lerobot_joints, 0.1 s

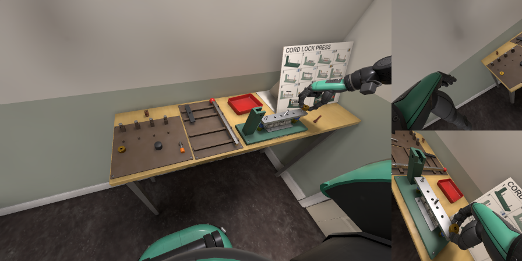R joints 59 93 -62 66 131 -61 -67, 433 -628 108, 1 0 -100, 89 46 1, 17, tips 15 29 124, 24 61 125, 7 62 125, -10 43 56, -22 42 51. L joints 94 101 -41 129 101 -91 32, 351 349 370, 0 0 -100, -100 0 0, 96, tips 15 12 123, 21 -106 124, 4 -106 125, -13 -107 122, -28 -104 102. Torso joints 221. Base. Head -18 42. Camera 144 -26 480, 60 -23 -77, -31 -95 5
{"right_j1.pos": 58.6, "right_j2.pos": 92.9, "right_j3.pos": -61.6, "right_j4.pos": 65.6, "right_j5.pos": 131.0, "right_j6.pos": -61.0, "right_j7.pos": -66.8, "right_grip.pos": 18, "right_thumb_x.pos": 15.0, "right_thumb_y.pos": 29.1, "right_thumb_z.pos": 123.8, "right_index_x.pos": 23.8, "right_index_y.pos": 61.2, "right_index_z.pos": 125.2, "right_middle_x.pos": 6.9, "right_middle_y.pos": 61.8, "right_middle_z.pos": 125.2, "right_ring_x.pos": -9.9, "right_ring_y.pos": 43.2, "right_ring_z.pos": 55.9, "right_little_x.pos": -22.0, "right_little_y.pos": 41.5, "right_little_z.pos": 50.7, "left_j1.pos": 93.9, "left_j2.pos": 100.7, "left_j3.pos": -40.8, "left_j4.pos": 129.0, "left_j5.pos": 100.6, "left_j6.pos": -91.5, "left_j7.pos": 31.7, "left_grip.pos": 100, "left_thumb_x.pos": 15.1, "left_thumb_y.pos": 12.0, "left_thumb_z.pos": 123.1, "left_index_x.pos": 21.1, "left_index_y.pos": -105.7, "left_index_z.pos": 124.2, "left_middle_x.pos": 4.0, "left_middle_y.pos": -106.2, "left_middle_z.pos": 125.3, "left_ring_x.pos": -12.5, "left_ring_y.pos": -106.9, "left_ring_z.pos": 121.5, "left_little_x.pos": -28.1, "left_little_y.pos": -104.4, "left_little_z.pos": 102.2, "t1.pos": 221.1, "forward.pos": 0.0, "left.pos": 0.0, "turn_left.pos": 0.0, "pan.pos": -18.0, "tilt.pos": 42.1}

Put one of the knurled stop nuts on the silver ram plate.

{"right_j1.pos": 58.4, "right_j2.pos": 92.8, "right_j3.pos": -61.7, "right_j4.pos": 65.4, "right_j5.pos": 131.2, "right_j6.pos": -60.8, "right_j7.pos": -67.0, "right_grip.pos": 2, "right_thumb_x.pos": 16.3, "right_thumb_y.pos": 45.5, "right_thumb_z.pos": 118.5, "right_index_x.pos": 22.7, "right_index_y.pos": 53.0, "right_index_z.pos": 123.0, "right_middle_x.pos": 6.4, "right_middle_y.pos": 53.4, "right_middle_z.pos": 121.4, "right_ring_x.pos": -10.1, "right_ring_y.pos": 43.0, "right_ring_z.pos": 55.8, "right_little_x.pos": -21.5, "right_little_y.pos": 41.7, "right_little_z.pos": 51.4, "left_j1.pos": 93.9, "left_j2.pos": 100.7, "left_j3.pos": -40.9, "left_j4.pos": 129.0, "left_j5.pos": 100.6, "left_j6.pos": -91.5, "left_j7.pos": 31.7, "left_grip.pos": 100, "left_thumb_x.pos": 15.1, "left_thumb_y.pos": 12.0, "left_thumb_z.pos": 123.1, "left_index_x.pos": 21.1, "left_index_y.pos": -105.7, "left_index_z.pos": 124.2, "left_middle_x.pos": 4.0, "left_middle_y.pos": -106.2, "left_middle_z.pos": 125.3, "left_ring_x.pos": -12.5, "left_ring_y.pos": -106.9, "left_ring_z.pos": 121.5, "left_little_x.pos": -28.1, "left_little_y.pos": -104.4, "left_little_z.pos": 102.2, "t1.pos": 221.1, "forward.pos": 0.2, "left.pos": 0.0, "turn_left.pos": 0.0, "pan.pos": -18.0, "tilt.pos": 42.0}
